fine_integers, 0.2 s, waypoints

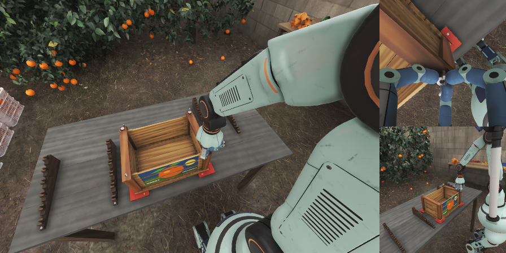R 304 25 184, 0 0 -100, -96 -27 0, 11, tips 0 -15 132, 11 6 132, -8 10 134. Base. Head -18 52. Camera 43 186 721, 59 -20 -79, -32 -95 0
30397,2462,18370,-24970,19013,-8,1086,0,-1465,13228,1123,644,13235,-785,996,13371,0,0,0,-3221,9052

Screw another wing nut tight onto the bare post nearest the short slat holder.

30555,2460,18405,-27532,15049,-8,4212,0,-2724,13242,2400,1382,13220,-2826,1740,13116,51,-29,0,-3208,9050
